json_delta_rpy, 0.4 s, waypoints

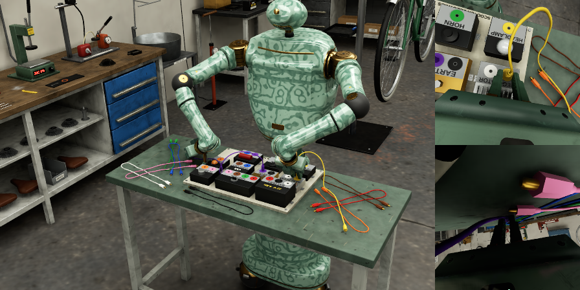R 350 -343 875, -29 -76 -58, 93 -36 1, 10. L 373 193 919, -55 0 -83, 0 100 0, 20. Base. Camera 1938 888 1877, -75 -50 -43, -54 84 -5

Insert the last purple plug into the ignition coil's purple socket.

{"right": {"position": {"x": -4.6, "y": 11.5, "z": 50.5}, "rotation": {"roll": 9.8, "pitch": 5.3, "yaw": 2.4}, "grip": 0.00}, "left": {"position": {"x": 8.5, "y": 10.3, "z": 44.7}, "rotation": {"roll": -4.7, "pitch": -6.3, "yaw": 0.3}}, "base": {"forward": 0.1, "left": 0.1, "turn_left": 0.0}}
